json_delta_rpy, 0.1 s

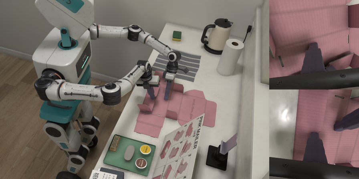R 517 73 32, 27 9 -96, 96 -7 27, 0. L 598 100 16, -1 -43 -90, -8 -90 43, 0. Base. Camera 586 -985 1179, -12 68 -72, 98 21 4

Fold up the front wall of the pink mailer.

{"right": {"position": {"x": -6.7, "y": 0.6, "z": 8.2}, "rotation": {"roll": -0.5, "pitch": 0.3, "yaw": -0.2}}}
